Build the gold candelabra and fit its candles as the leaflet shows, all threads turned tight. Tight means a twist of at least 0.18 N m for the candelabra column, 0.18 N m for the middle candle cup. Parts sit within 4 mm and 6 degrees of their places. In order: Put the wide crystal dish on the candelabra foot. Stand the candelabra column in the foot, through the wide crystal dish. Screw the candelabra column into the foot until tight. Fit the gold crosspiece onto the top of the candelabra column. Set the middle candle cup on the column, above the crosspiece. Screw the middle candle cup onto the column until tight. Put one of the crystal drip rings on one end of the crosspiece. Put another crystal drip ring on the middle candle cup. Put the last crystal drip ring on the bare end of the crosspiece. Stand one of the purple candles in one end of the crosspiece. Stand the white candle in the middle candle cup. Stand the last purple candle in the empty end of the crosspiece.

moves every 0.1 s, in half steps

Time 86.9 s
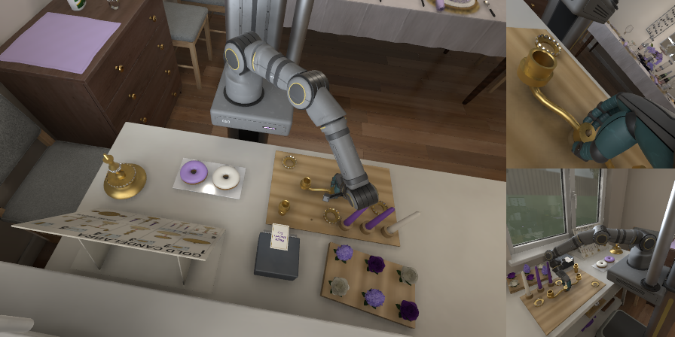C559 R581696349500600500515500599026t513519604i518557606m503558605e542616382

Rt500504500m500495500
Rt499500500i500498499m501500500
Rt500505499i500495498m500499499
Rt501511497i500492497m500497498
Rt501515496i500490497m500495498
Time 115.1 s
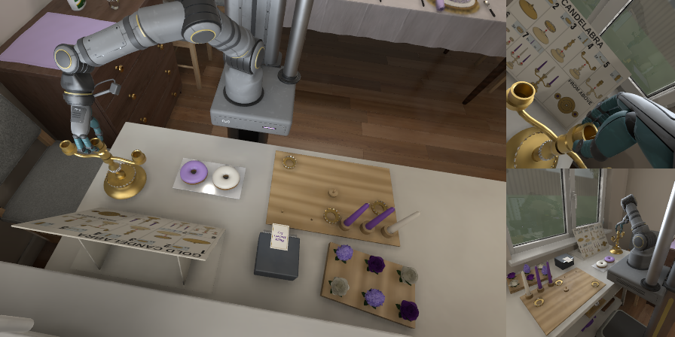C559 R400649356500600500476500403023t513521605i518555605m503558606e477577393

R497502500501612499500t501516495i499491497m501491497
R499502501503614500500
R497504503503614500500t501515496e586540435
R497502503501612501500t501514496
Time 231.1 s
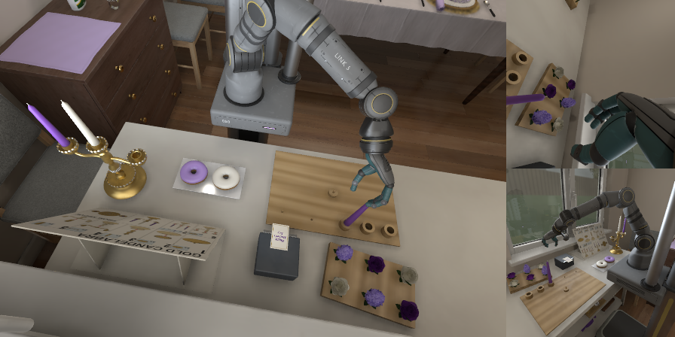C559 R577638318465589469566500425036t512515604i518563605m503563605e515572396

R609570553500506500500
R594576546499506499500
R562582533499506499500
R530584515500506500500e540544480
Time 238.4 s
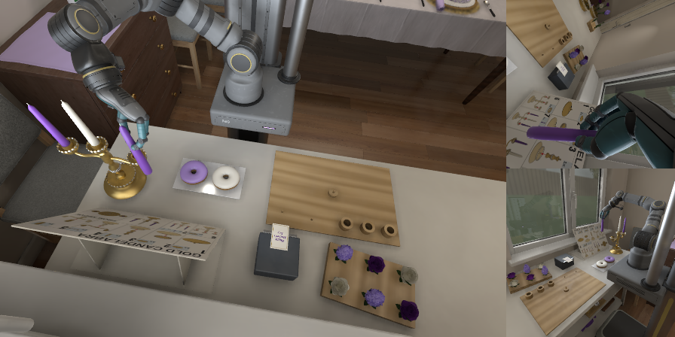C559 R441612334481591462589500454009t513527604i518547605m504549605e448586434

R421492593501512499500
R432516584501512499500
R449544570501512499500
R469560545501510501500
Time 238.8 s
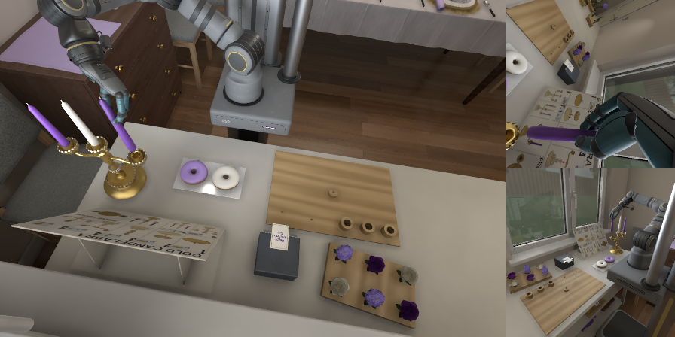C559 R428614351479591464585499447009t513527604i518547605m504549605e448588446

R485560522501508501500t501509498i500494498
R495546506t501508499i500496499m500496499
Rt501508498
hold
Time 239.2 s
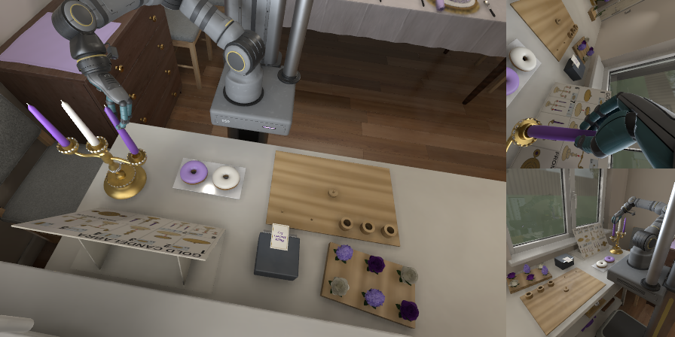C559 R426623354477591465583500444009t514526605i518548606m504549606e448591451

R501500499i499495498
hold
hold
hold
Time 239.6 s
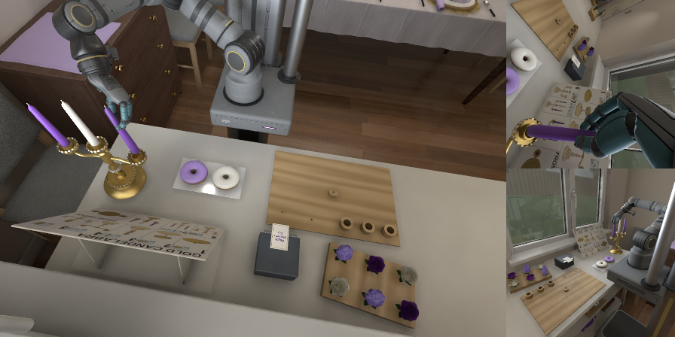C559 R426623354477591466583500444009t514526604i518547605m504549606e448591451

R501500499
R503500497
hold
hold
hold
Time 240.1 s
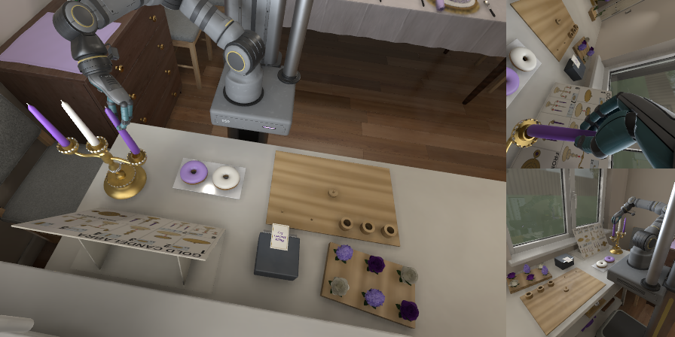C559 R426623354477591466583500444009t514526604i518547605m504549606e448591451

R500502500497500500500
R500504500496500502500
R500504500494500503500
R501504499494500503500
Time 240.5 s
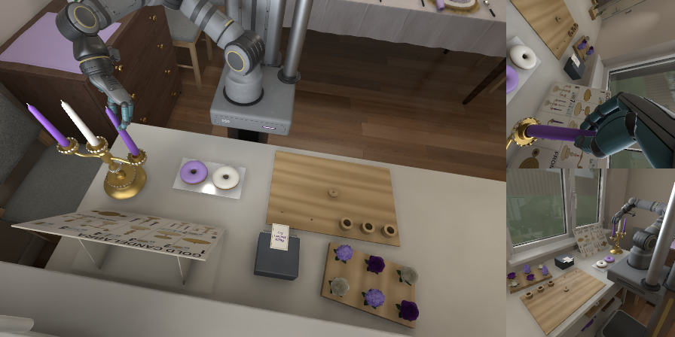C559 R426624354476590463583500444009t514526604i518547605m504549606e448591452

R503504500494500503500
R501504501494500503500
R500502500496500502500
R500502497
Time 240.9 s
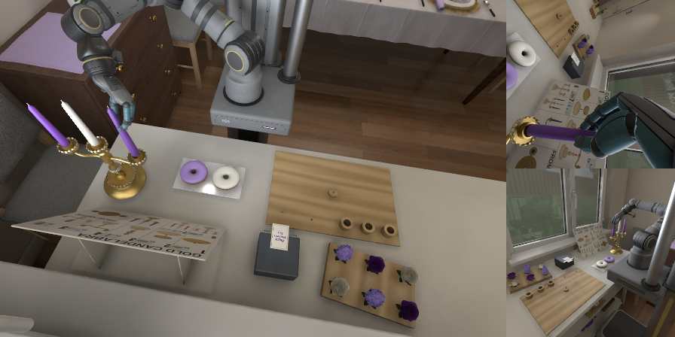C559 R426624354474588460583499444009t514526604i518547605m504549606e448592454

R500508497
R501514499
R500516500
R500514500
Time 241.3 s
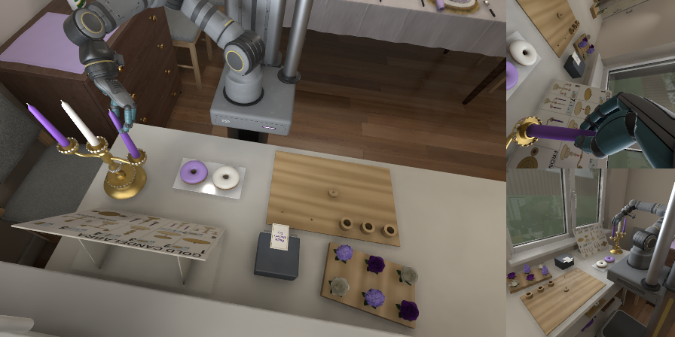C559 R426627354475588460583499444009t514526604i518547605m504549606e448593455

hold
hold
Rt499508498i500496499m500496498
hold
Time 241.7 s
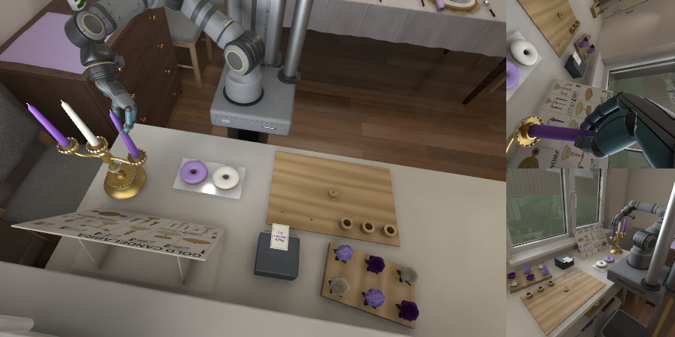C559 R426627354475588460583499444009t513526604i518548606m504549606e448593455

hold
R500506497
R500512497
R501518499
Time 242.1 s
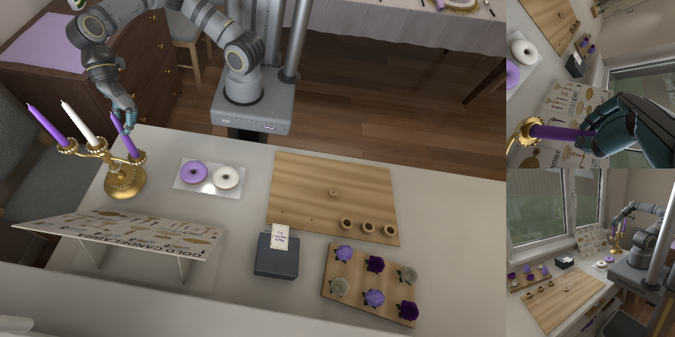C559 R426629354474588460583499444009t513526604i518547606m503549606e448594455

R500518500
R500518500
R500516497
hold
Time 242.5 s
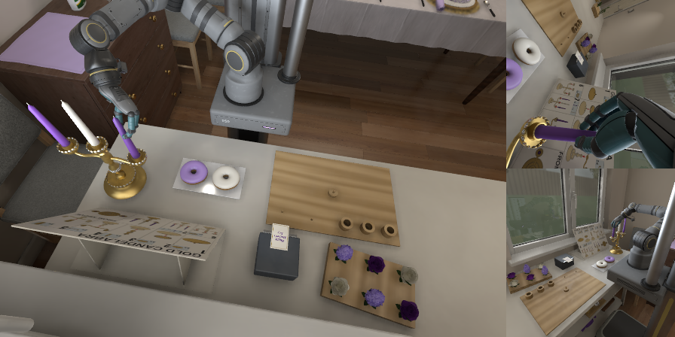C559 R426632354475588460583499444009t513526604i518547606m503549606e447595455

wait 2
Rt501507498i499497499m500497499
Rt500502500i500499500m500499500
Rt500499500i500501500m500501500
Rt500499500i500501500m500501500
Rt500498500i500502500m500502500
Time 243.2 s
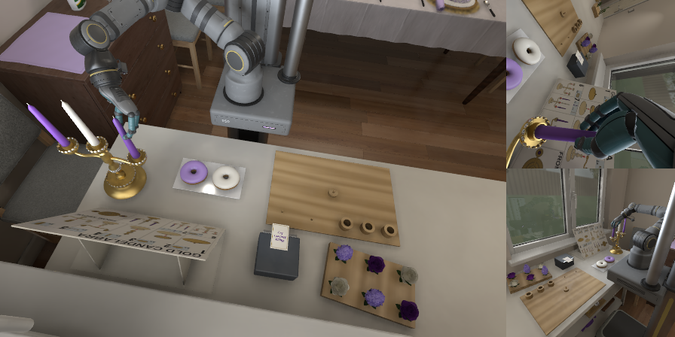C559 R426632354474588460583499444012t513525605i518548606m503550606e447595455

R501498501t500498500i500503500m500503500
R507484512t500495500i500507500m500507500
R515468525t500490499i500513499m500512499
R513462542500494500500t500486499i500517499m500515499
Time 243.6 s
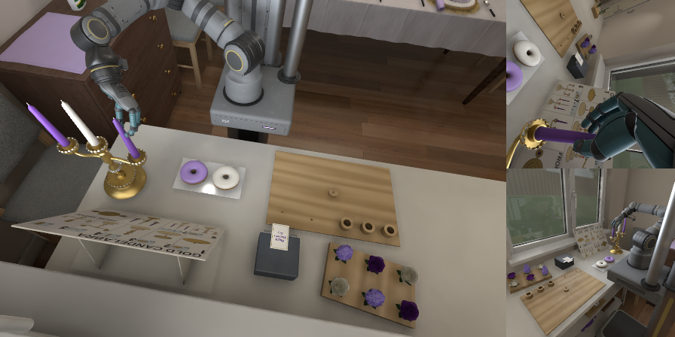C559 R428630356474588460583499444023t512520605i518555606m503557606e449594457

R500466555500488500500t500486500i500516500m500514500
R477476572500482500500t500492500m500509500
R456484588500480500500
R441492601501486499500
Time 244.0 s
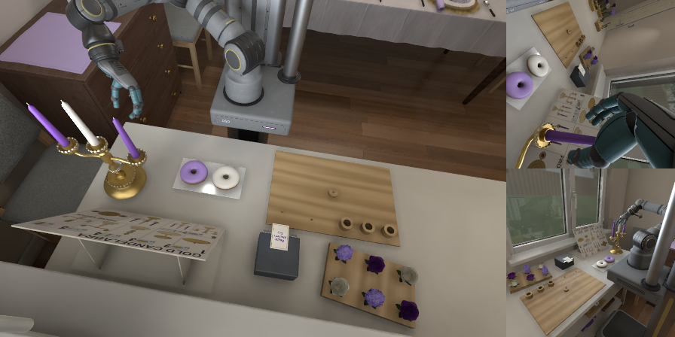C559 R425624369478588458588499453049t512508604i518570606m503570606e451596464

R434496608501496499500
R438496601501508499500
R449494589501516501500
R463492569501518501500
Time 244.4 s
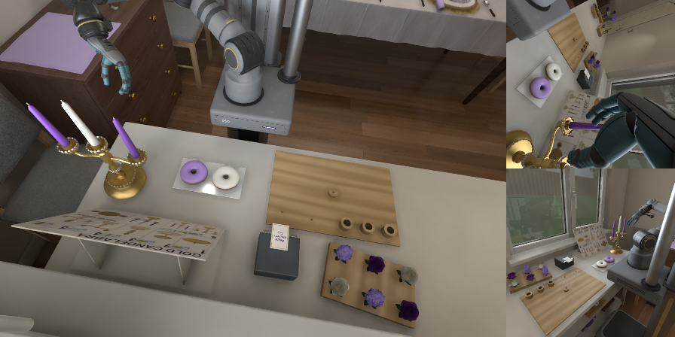C559 R413623388478588458587498451050t512508604i518571606m503570606e455599471

R475492550501516501500
R485494527
R493498510501504499500
hold
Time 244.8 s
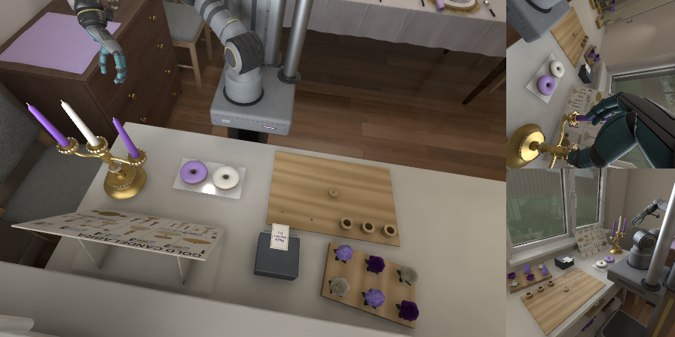C559 R410622396474588460583499445050t512508604i518571606m503570606e457599474

hold
hold
hold
hold
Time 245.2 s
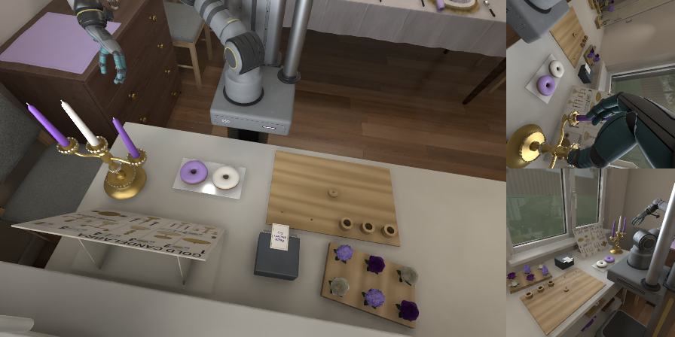C559 R410622396475588460583499444050t512508604i518571606m503570606e457599473

hold
hold
hold
hold
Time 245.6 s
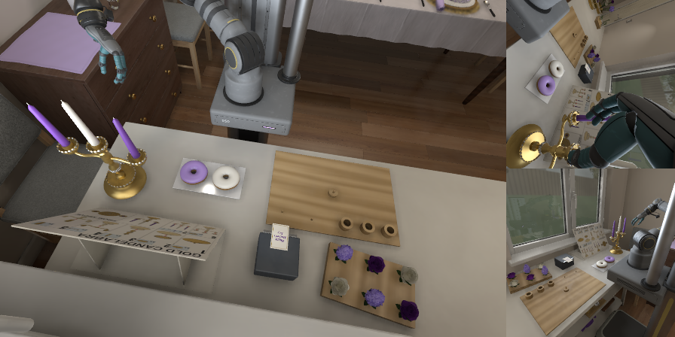C559 R410622396475588460583499444050t512508604i518571606m503570606e457599473

done
